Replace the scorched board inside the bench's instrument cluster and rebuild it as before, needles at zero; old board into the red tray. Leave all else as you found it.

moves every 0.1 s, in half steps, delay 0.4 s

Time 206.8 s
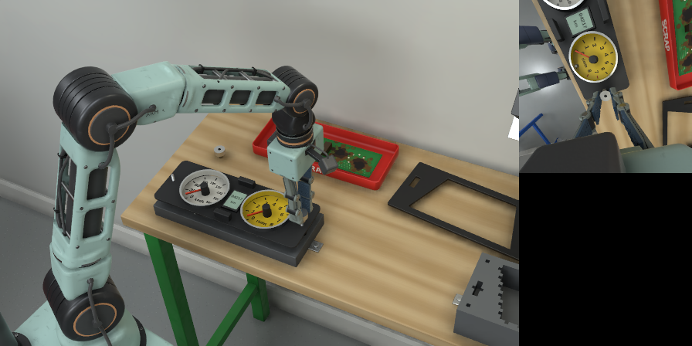C544 R493772501500600500554500584022e428665455

R500502502500544500500
R500502502500586500500
R500502502500602500500
R500502502500602500500
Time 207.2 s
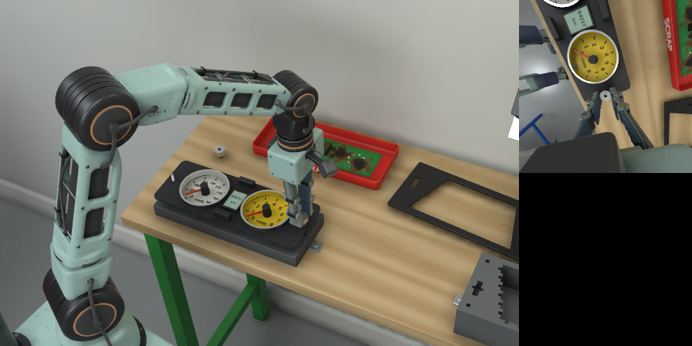C544 R493774501500600500554500584022e428666456

R500502502500600500500
R500502502500602498500
R500502502500602498500
R500500502500602500500
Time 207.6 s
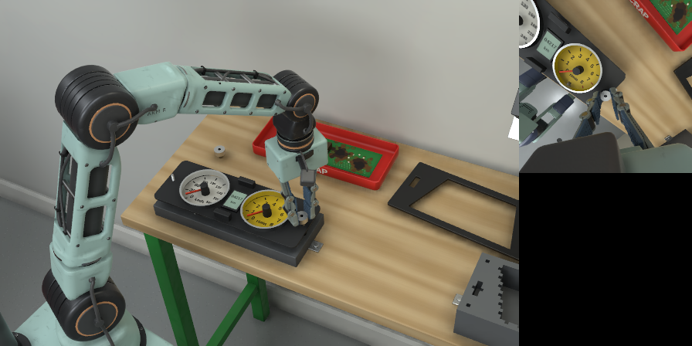C544 R493774501500600500596500529022e428666457

R500500502500602500500
R500500502500602500500
R500500502500602500500
R500500502500602500500
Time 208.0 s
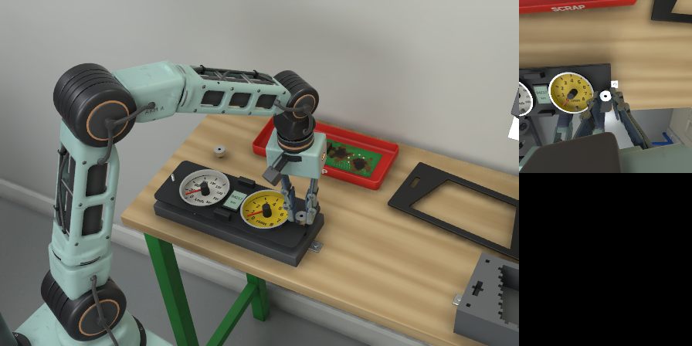C544 R493774501500600500593500463022e427666458

R500500502498602500500
R498500502498602500500
R498500502500600500500
R498500502500602500500
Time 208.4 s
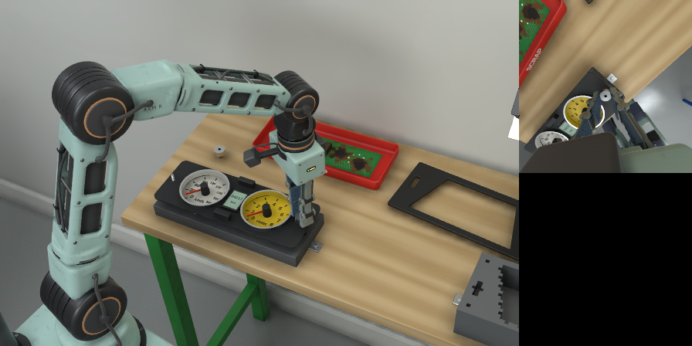C544 R494774501500600500532501405022e426666459

R499500504498602500500
R499500504498602500500
R499500504500604500500
R499500504500602500500
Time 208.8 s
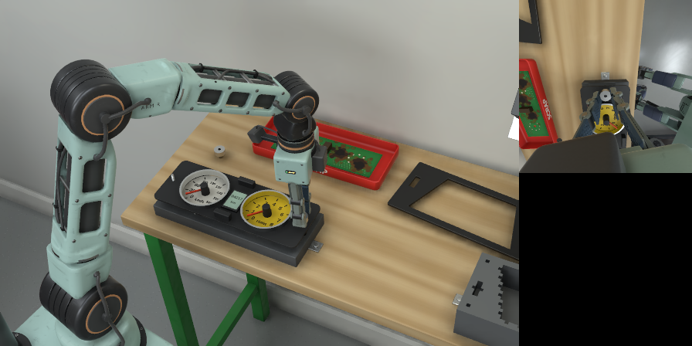C544 R494774501500600500465500406022e425666460

R499500504500600500500
R499500504500602498500
R499500504500602498500
R499500504500594500500
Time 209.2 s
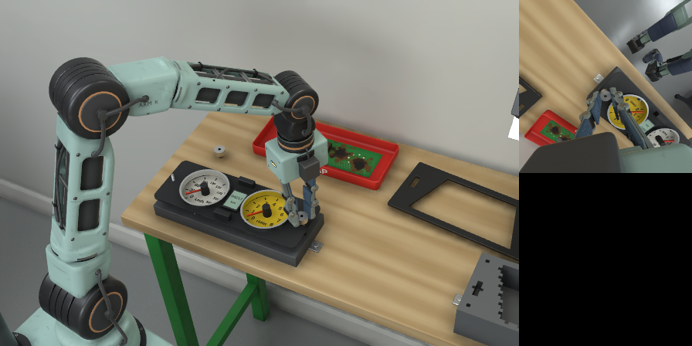C544 R493774501500600500409500458022e424666462

R499500504500562500500
R499500504500530500514
R499500504500512500500
R499500504500498500500
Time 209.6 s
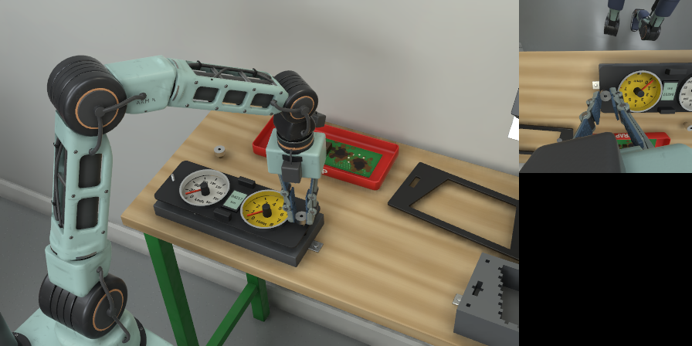C544 R493774501500600500405500532022e423666464

R500500500500456500500
R500500498500412500500
R500500498500392500500
R500500500500390500500
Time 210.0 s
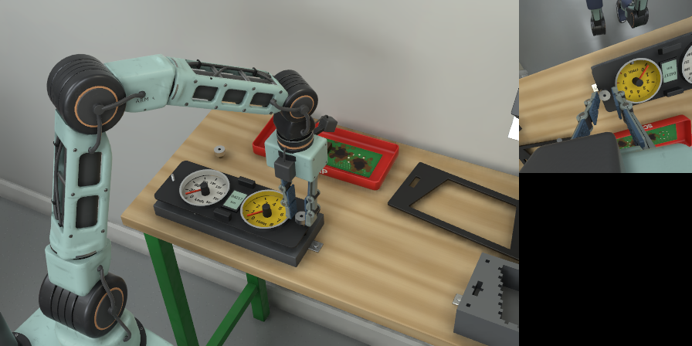C544 R493774501500600500415500552035e423666465

R500500500500388500500
R500500500500390500500
R500500498500390502500
R500500500500392502500
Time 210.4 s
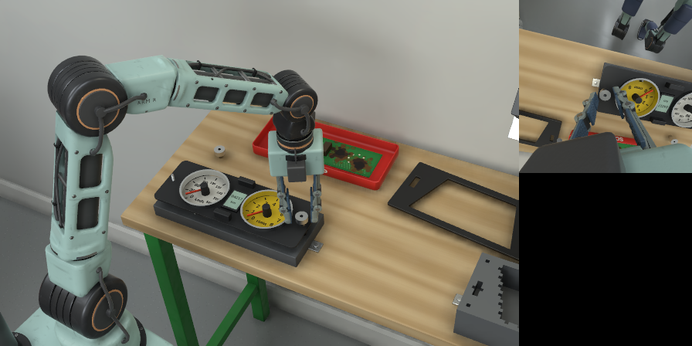C544 R493774501500600500400500490036e423666463

R500500500500390500500
R500500500502390500500
R500500500500390502500
R502500500500390502500
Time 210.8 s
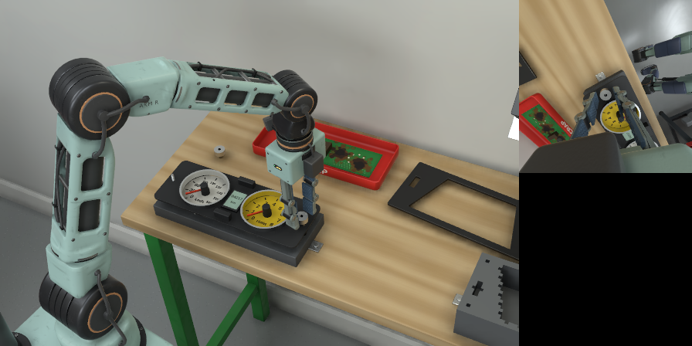C544 R493774501500600500449500414036e425666461

R500500500500392500500
R500500500500388500500
R500500500500388500500
R500502500500390502500
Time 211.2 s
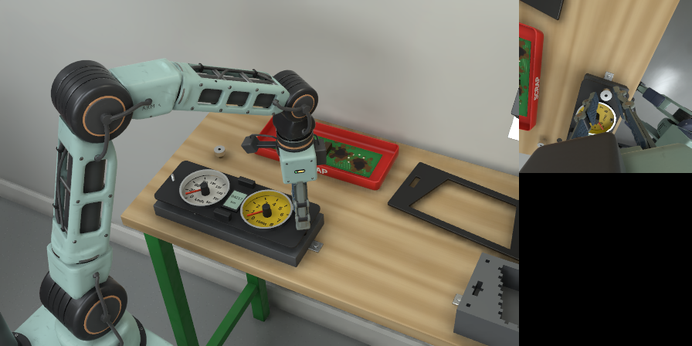C544 R493774501500600500520500402036e426666460

R500500498500392502500
R500500500500392500500
R500500500502390500500
R500500500502388500500
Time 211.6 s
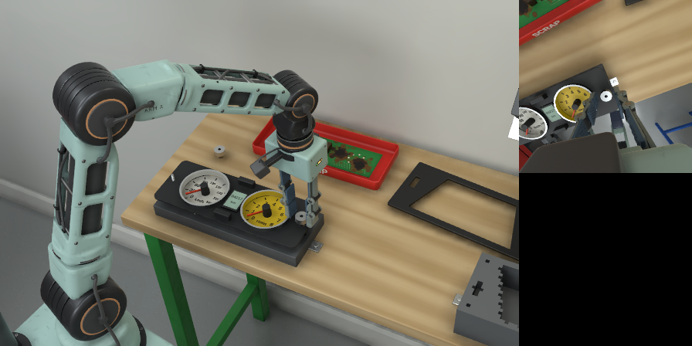C544 R493774501500600500586500449036e427666458

R500500500500390500500
R500500500500390500500
R500500500500388500500
R500500498500390500500
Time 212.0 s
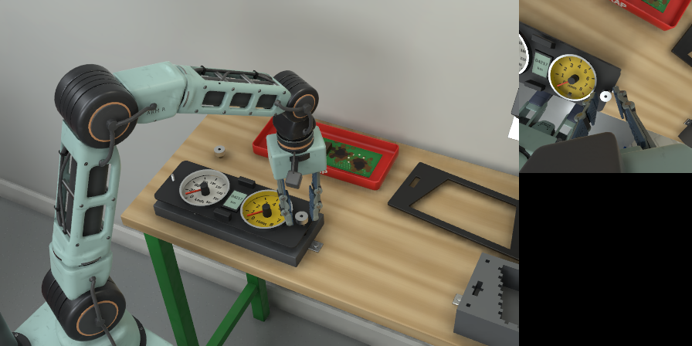C544 R493774501500600500596500530036e428666457

R500500500500392500500
R500500500500396502500
R500500500500432500500
R500500500500470500476
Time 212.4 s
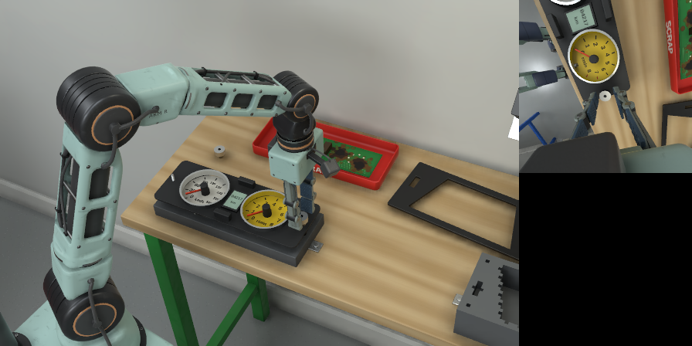C544 R493774501500600500532500595036e429666455

R500500500500488500500
R500502500500494500500
R500500502
hold
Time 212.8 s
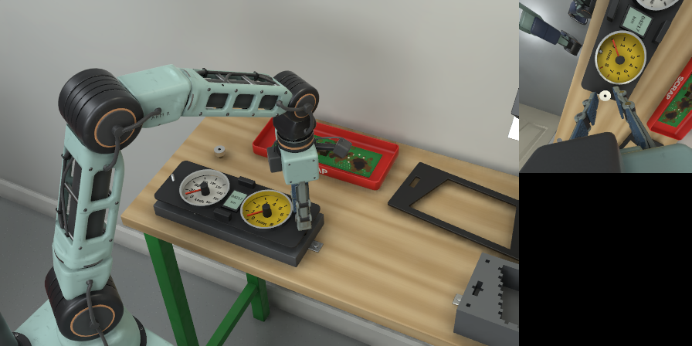C544 R493774501500600500482500598036e430666454

hold
R500500502500546500500
R500500502500594500500
R500500502500610500500
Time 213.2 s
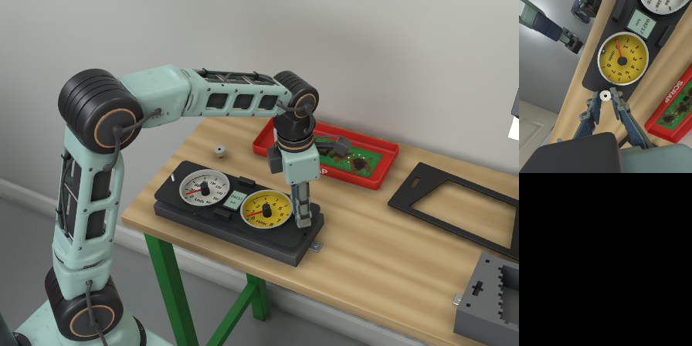C544 R493774501500600500478500597022e430666454

R500500502500610500500
R500500502500610498500
R500500502500610498500
R500500502500610500500
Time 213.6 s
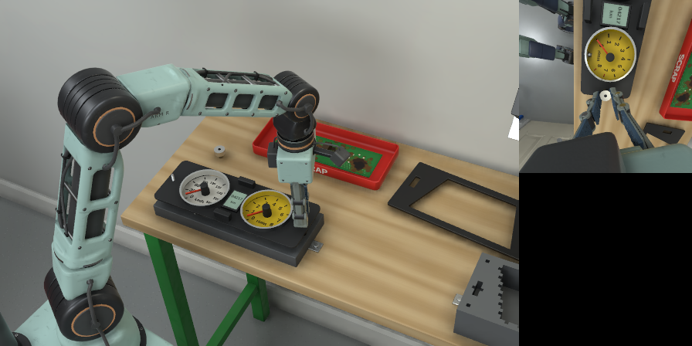C544 R493774501500600500523500597022e429666455

R500500502500612500500
R500500502500610500500
R500500502500610500500
R500500502500610498500
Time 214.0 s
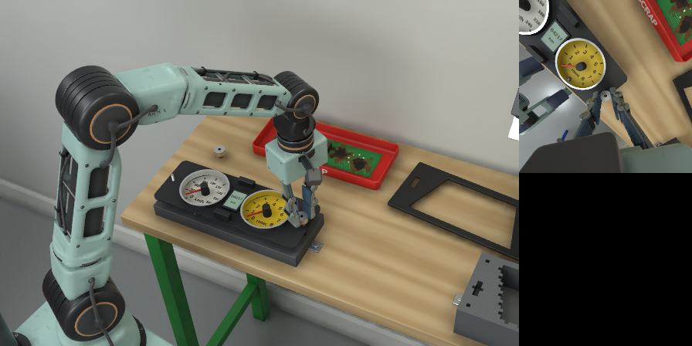C544 R493774501500600500592500539022e428666457

R500500502498610498500
R500500502498610500500
R500500502500610500500
R500500502500612498500
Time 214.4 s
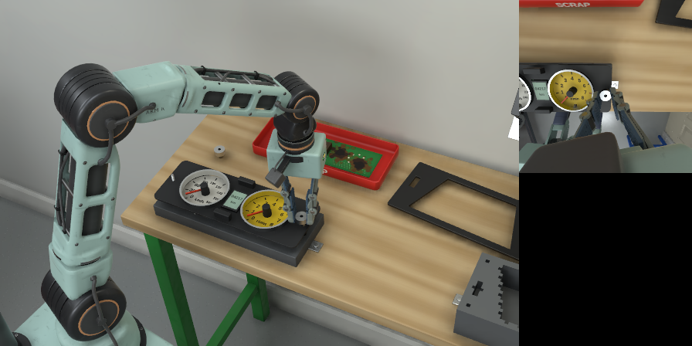C544 R493774501500600500595500468022e427666458

R500500502500610500500
R500500502500610500500
R500500502500608500500
R500500502500610500500
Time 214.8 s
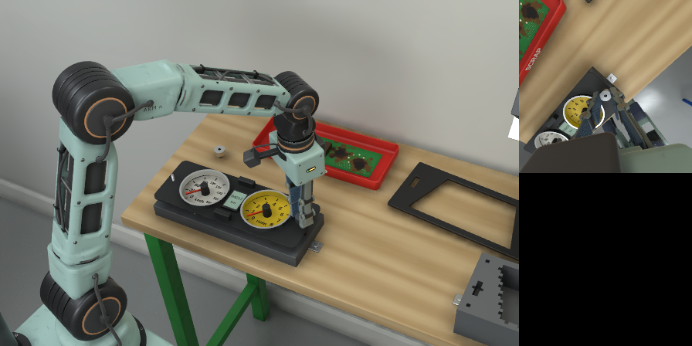C544 R493774501500600500540500408022e426666459

R500500502498610500500
R500500502498612500500
R500500502500612500500
R500500502500610500500
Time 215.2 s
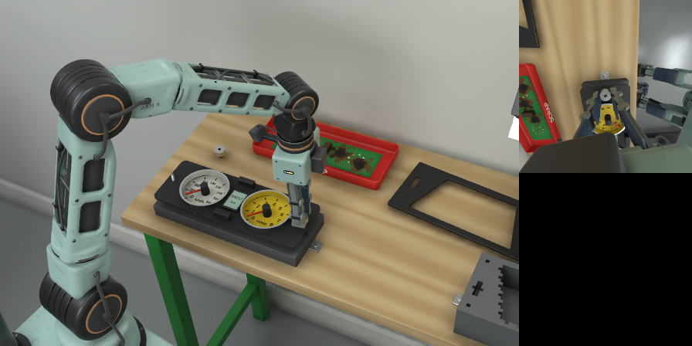C544 R493774501500600500459500409022e425666461

R500500502500610500500
R500500502500608500500
R500500502500602500500
R500500502500568500500
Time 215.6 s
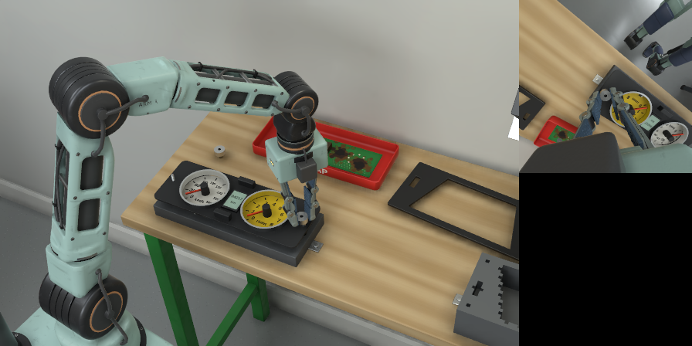C544 R493774501500600500404500471022e424666462

R500500502500532500514
R500500502500512500500
R500500502498498500500
R500500500500456500500
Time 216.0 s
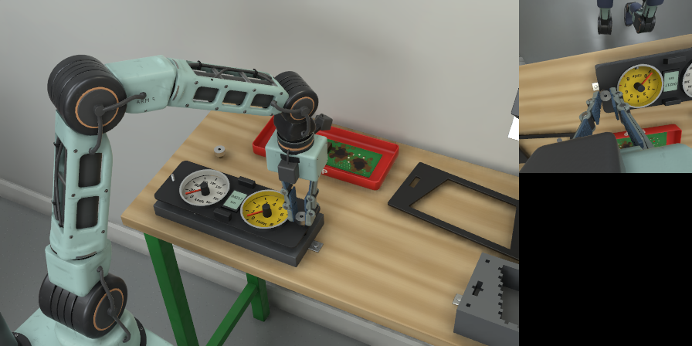C544 R493774501500600500411500545022e423666464

R500500500500412500500
R500500498500394500500
R500500500500390500500
R500500500500388500500
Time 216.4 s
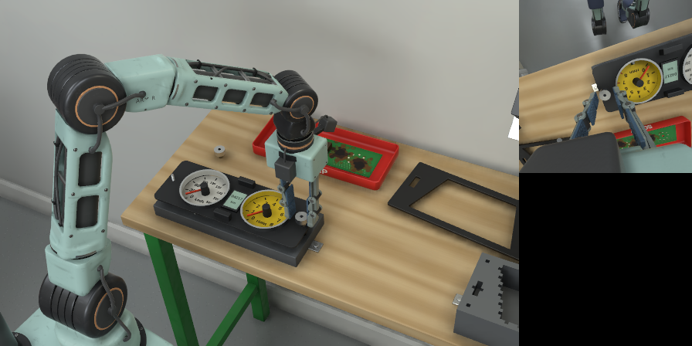C544 R493774502500600500408500540036e423666465

R500500498500390500500
R500500498500390502500
R500500500500392502500
R500500500500390500500
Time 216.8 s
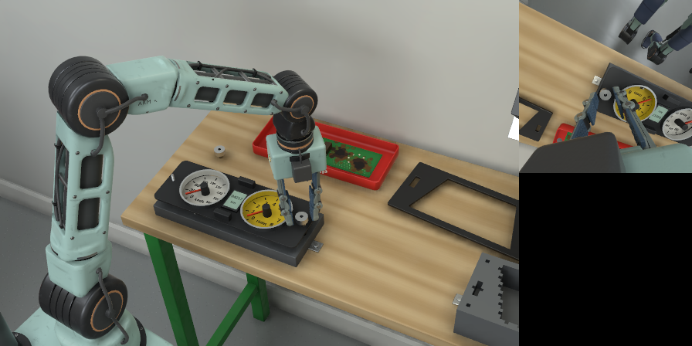C544 R493774501500600500408500461036e424666463

R500500500500390500500
R500500500500390502500
R500500500500390502500
R500500500502390500500
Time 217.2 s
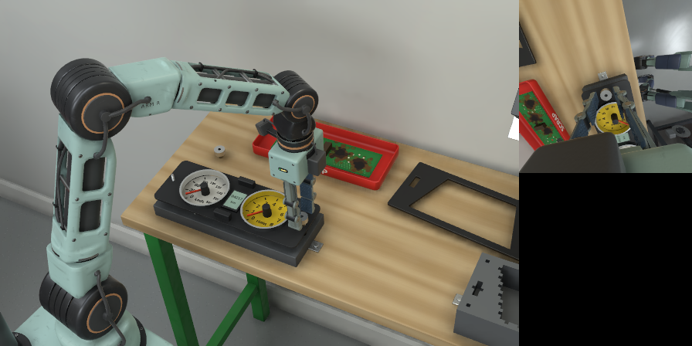C544 R493774501500600500458500409036e425666461

R500500500502390500500
R500500500500390500500
R500500500500392500500
R500500500500392500500
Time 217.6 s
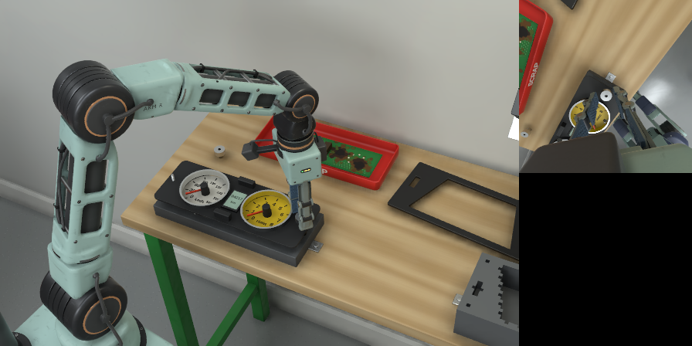C544 R493774501500600500540500408036e426666460

R500500500500390500500
R500500500500390500500
R500500498500390500500
R500500500500390500500
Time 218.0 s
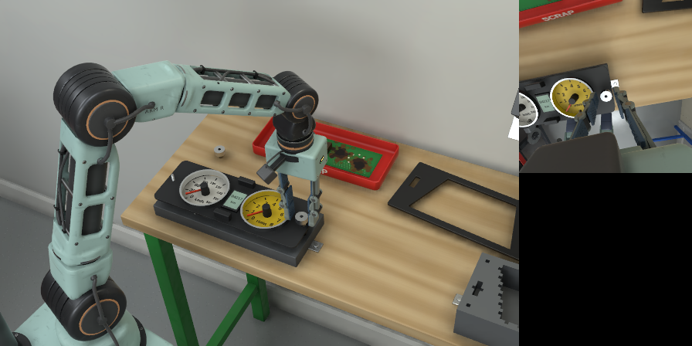C544 R493774501500600500595500468036e427666458

R500500500500390500500
R500500500500390500500
R500500500500392500500
R500500500500390502500
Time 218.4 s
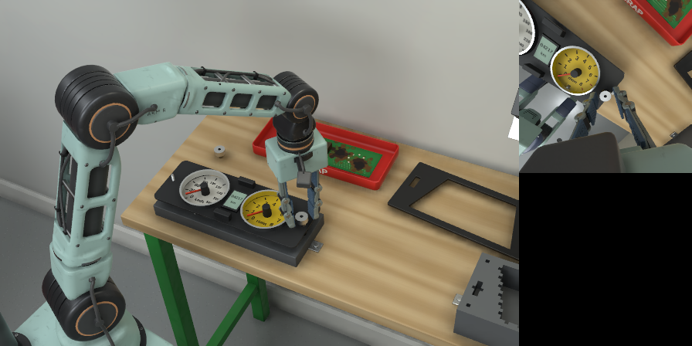C544 R493774501500600500582500557036e428666456

R500500500500398502500
R500502500500432500500
R500500500500470498476
R500500500500488500500
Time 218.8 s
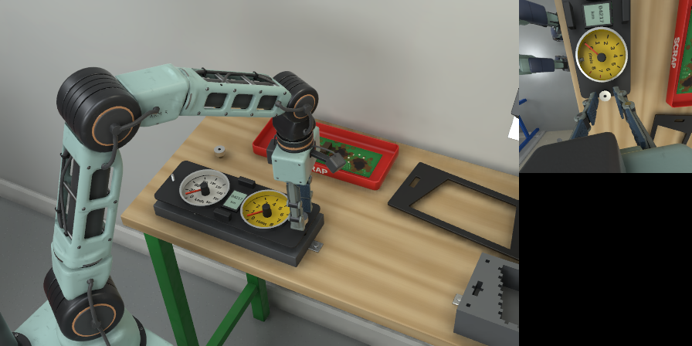C544 R493774501500600500522500597036e429666455

hold
R500500500500498500500
hold
hold
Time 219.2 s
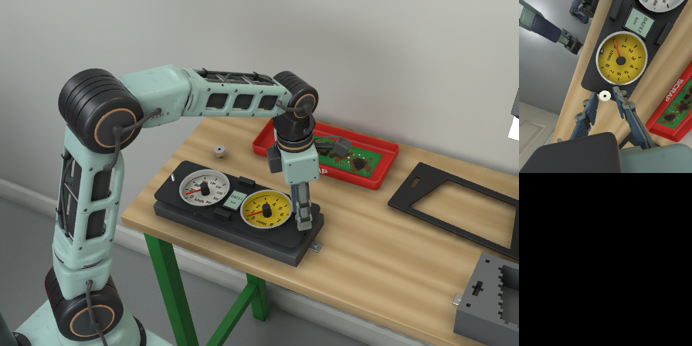C544 R493774501500600500478500598030e430666454

hold
hold
R500500502500548500500
R500500502500594500500
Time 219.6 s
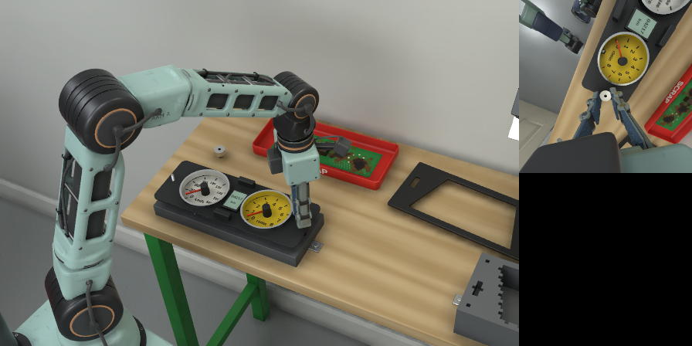C544 R493774501500600500477500597022e430666454

R500500502500608498500
R500500502500610498500
R500500502500612500500
R500500502500612500500
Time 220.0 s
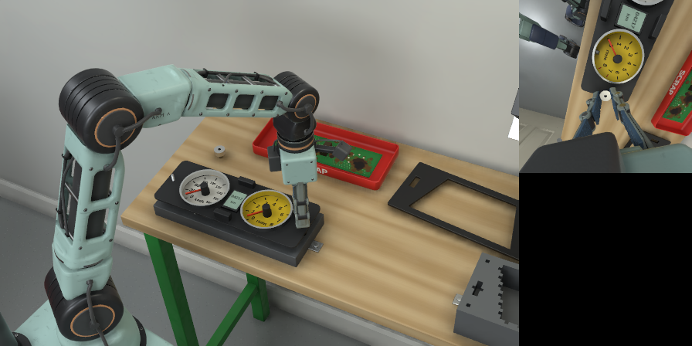C544 R493774501500600500502500600022e430666455

R500500502500612498500
R500500502500610500500
R500500502500610500500
R500500502500612498500
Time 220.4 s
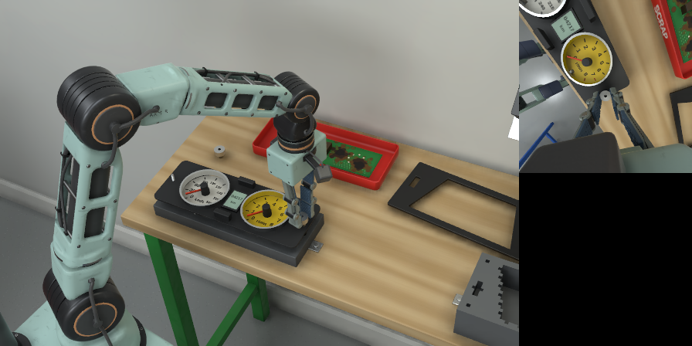C544 R493774501500600500575500566022e429666456

R500500502500610498500
R500500502500612500500
R500500502498610500500
R500500502498610500500
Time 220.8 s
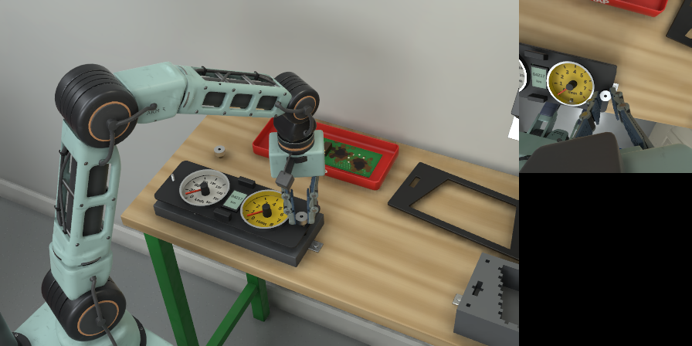C544 R493774501500600500599500489022e428666457

R500500502498612498500
R500498502500610498500
R500498502500610500500
R500498502500612500500
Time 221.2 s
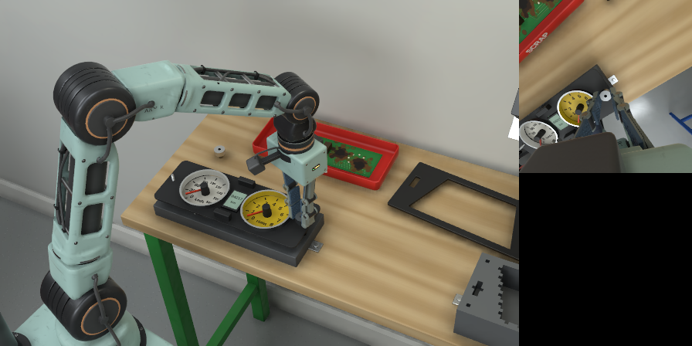C544 R493774501499600500558500419022e427666459

R500498502500610500500
R500498502498610500500
R500498502498610500500
R500498502500610500500
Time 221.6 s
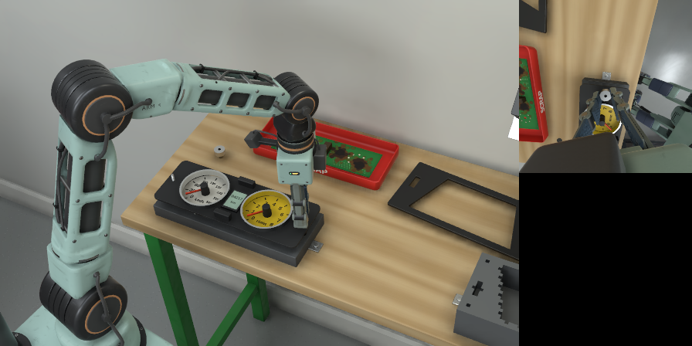C544 R493774501500600500478500402022e426666460

R500498502500610500500
R500498502500608500500
R500498502500610500500
R500498502500604500500
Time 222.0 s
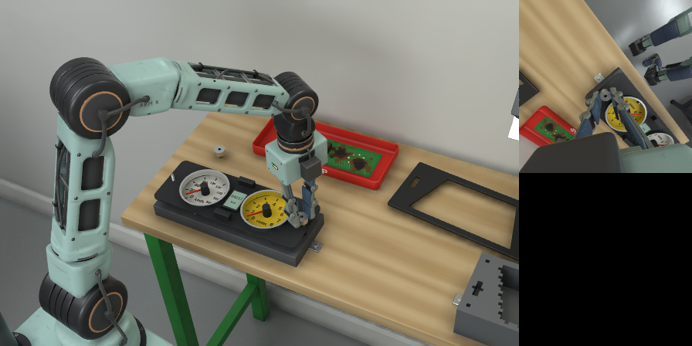C544 R493774501500600500413500451022e425666462

R500498502500570500500
R500498502498530500514
R500498502498510500500
R500498502500498500500
